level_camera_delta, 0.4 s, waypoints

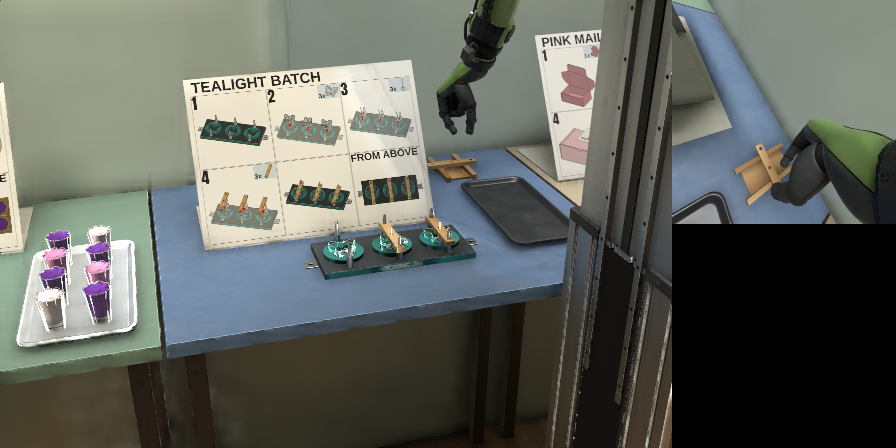R 240 548 1561, 18 97 -15, -66 23 71, 14, tips 15 27 125, 15 67 125, 7 44 74, -10 40 66. Base. Camera 648, -1 44 90, 100 3 0

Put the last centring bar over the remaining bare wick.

R489522520517531502501t500500500i500500500m500500500r500500500
